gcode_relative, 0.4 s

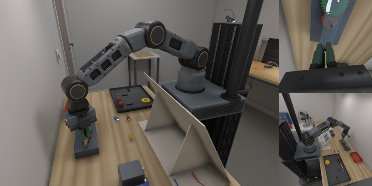R 621 185 97, -1 -1 -100, -92 -39 1, 8. Base. Camera 566 717 498, -26 -86 -43, -96 29 -1

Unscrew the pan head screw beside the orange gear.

G91 G1 X-0.7 Y0.2 Z0.1 A0.6 B0.1 C44.0 S5.3
